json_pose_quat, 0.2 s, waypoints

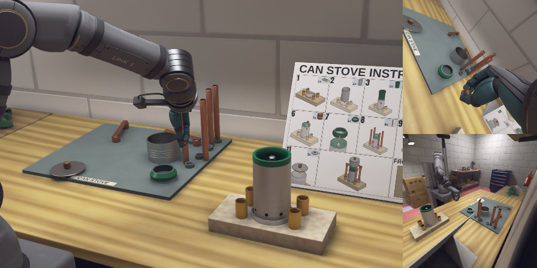R 492 -153 155, 4 2 -100, 92 38 4, 10, tips 13 26 104, 17 48 106, 4 48 105. Base. Camera -420 -670 573, 83 43 -36, 44 -90 -5
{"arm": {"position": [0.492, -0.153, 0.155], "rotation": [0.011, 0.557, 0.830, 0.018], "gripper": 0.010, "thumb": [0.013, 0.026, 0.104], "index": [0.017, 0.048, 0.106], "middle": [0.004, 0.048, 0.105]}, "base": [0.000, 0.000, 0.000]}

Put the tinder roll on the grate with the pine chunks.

{"arm": {"position": [0.480, -0.223, 0.183], "rotation": [0.017, 0.609, 0.793, 0.019], "gripper": 0.000, "thumb": [0.013, 0.033, 0.102], "index": [0.017, 0.042, 0.104], "middle": [0.004, 0.045, 0.104]}}
